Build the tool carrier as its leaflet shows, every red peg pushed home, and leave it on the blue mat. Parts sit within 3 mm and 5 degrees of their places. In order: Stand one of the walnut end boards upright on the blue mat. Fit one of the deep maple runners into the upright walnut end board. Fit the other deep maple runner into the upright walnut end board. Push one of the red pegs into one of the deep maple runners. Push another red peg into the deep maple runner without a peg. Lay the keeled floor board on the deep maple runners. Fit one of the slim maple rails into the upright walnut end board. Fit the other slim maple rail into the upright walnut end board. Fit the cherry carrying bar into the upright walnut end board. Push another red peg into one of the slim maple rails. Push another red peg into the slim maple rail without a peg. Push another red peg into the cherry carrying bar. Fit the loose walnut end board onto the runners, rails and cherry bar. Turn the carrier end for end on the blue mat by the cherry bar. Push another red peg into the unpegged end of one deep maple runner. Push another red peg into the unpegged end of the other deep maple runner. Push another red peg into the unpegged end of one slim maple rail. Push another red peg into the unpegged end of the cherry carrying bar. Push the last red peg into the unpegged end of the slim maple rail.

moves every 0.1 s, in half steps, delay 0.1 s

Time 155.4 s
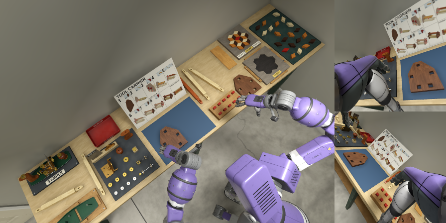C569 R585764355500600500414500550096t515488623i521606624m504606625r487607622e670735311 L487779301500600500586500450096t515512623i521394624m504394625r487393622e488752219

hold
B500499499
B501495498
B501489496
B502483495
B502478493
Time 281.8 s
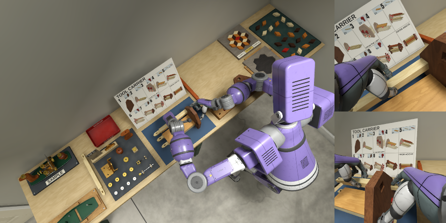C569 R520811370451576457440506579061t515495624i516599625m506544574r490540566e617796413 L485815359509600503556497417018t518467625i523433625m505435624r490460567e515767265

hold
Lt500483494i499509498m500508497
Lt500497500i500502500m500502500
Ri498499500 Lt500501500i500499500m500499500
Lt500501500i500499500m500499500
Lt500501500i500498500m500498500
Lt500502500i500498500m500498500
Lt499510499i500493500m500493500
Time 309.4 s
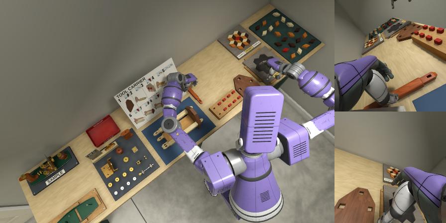C569 R627793430482598509471485594061t515495624i515599625m506544574r490540566e694755347 L515820421504600495422500438040t515481624i523426625m507425625r490460566e485774337

hold
L500500500500500500500
hold
L500502500
L502514498
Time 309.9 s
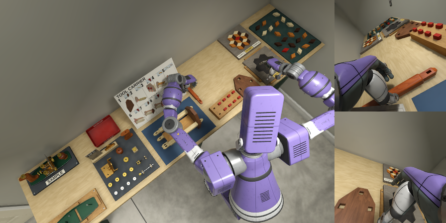C569 R627793430482598509471485594061t515495624i515599625m506544574r490540566e694755347 L514823421503600496421500439040t515481624i523426625m507425625r490460566e486775337

L501528496500502500500
L499532496
L500528498
L500526500
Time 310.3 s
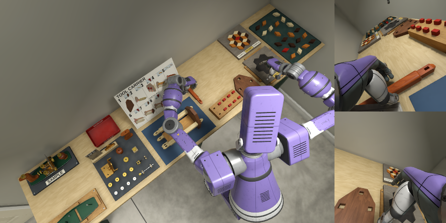C569 R627793430482598509471486594061t515495624i515599625m506544574r490540566e694755347 L515828420503600496421500439040t515481624i523426625m507425625r490460566e486778337

L500522500
L500514500
hold
hold
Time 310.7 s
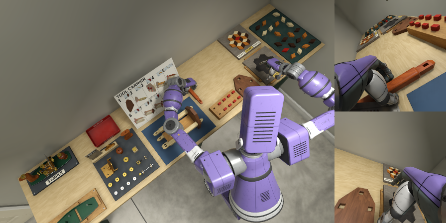C569 R627793430482598509471485594061t515495624i515599625m506544574r490540566e694755347 L515832420503600496421500439040t515481624i523426625m507425625r490460566e487780337

hold
Lt502484500i498506501m497507502
Lt502477497i499513497m497513496
Lt503476496i499514497m498513496
Lt504473491i499513496m500513495
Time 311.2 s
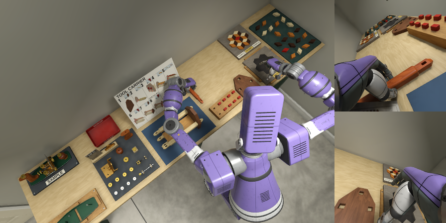C569 R627793430482598509471485594061t515495624i515599625m506544574r490540566e694755347 L515832420503600496421500439020t517468624i522433625m504433624r490460566e487780337

Lt503472489i499513495m501513494
Lt502471489i499513496
Lt501471488
Lm500512495
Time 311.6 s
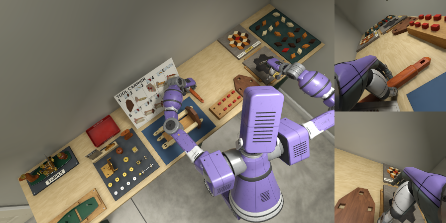C569 R627793430482598509471485594061t515495624i515599625m506544574r490540566e694755347 L515832420503600496421500439018t518466625i522433624m504434624r490460566e487780337

Li499514496
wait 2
L500480500e494484501
L502458500
L508438497
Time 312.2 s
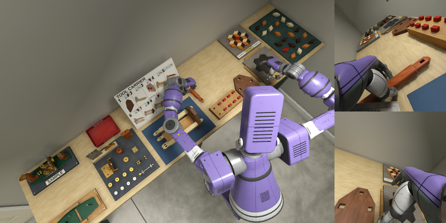C569 R627793430482598509471486594061t515495624i515599625m506544574r490540566e694755347 L515829420503600496421500439018t517466625i522433624m504434624r490460566e487779337

L517430492
L538420485
L559412477
L571410474e487456496
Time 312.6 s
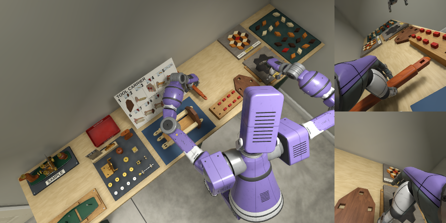C569 R627794430482598509471486594061t515495624i515599625m506544574r490540566e694755347 L518817418503600496421500439018t517466625i522433624m504434624r490460566e483773336

L569412472500498500500e492452501
L563406473500486500500e492450497
L553404474500470500500e489448491
L529412480500456500500e484444484
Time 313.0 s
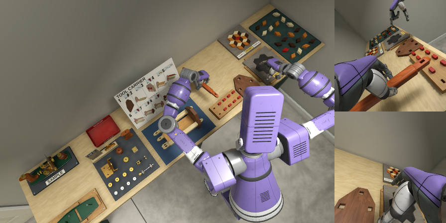C569 R627793430482598509471485594061t515495624i515599625m506544574r490540566e694756347 L534795412503600496425500434018t517466625i522433624m504434624r490460566e481764335

L501428482500446500500e479444477
L466444474500442500500
L439454466500442500500
L420468461500446500500
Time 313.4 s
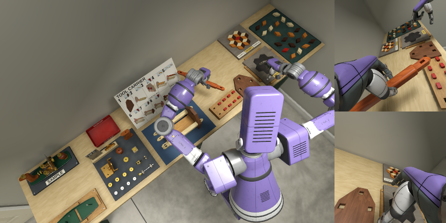C569 R628794430482598509471485594061t515495624i515599625m506544574r490540566e694756347 L532781408503600498455500411018t517466625i522433624m504434624r490460566e477753330

L416476461500454500500
L429488468500470502500
L449498479500486502500
L472502490
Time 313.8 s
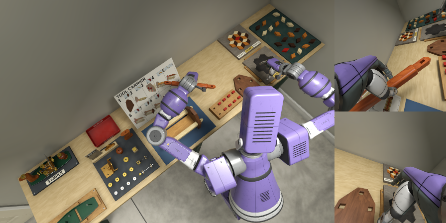C569 R627793430482598509471485594061t515495624i515599625m506544574r490540566e694756347 L516777400503600500481501402018t517466625i522433624m504434624r490460566e468750319

L492502497498500500500
hold
hold
B499501500
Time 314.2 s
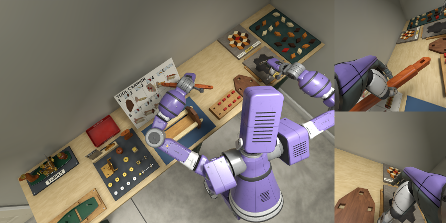C569 R628794430482598509471485594061t515495624i515599625m506544574r490540566e694756347 L514778400503600499482500402018t517466625i522433624m504434624r490460566e467750316

B496504500
B489510500
B481517500
B473523501
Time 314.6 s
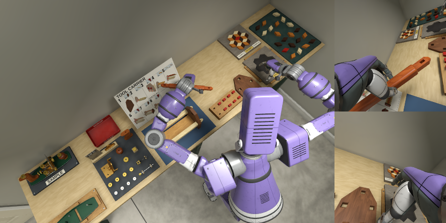C569 R626794427482598509471486595061t515495624i515599625m506544574r490540566e693756345 L513778397503600499482499402018t517466625i522433624m504434624r490460566e466750314

B467529501
B463533501
B461535501
B461535501
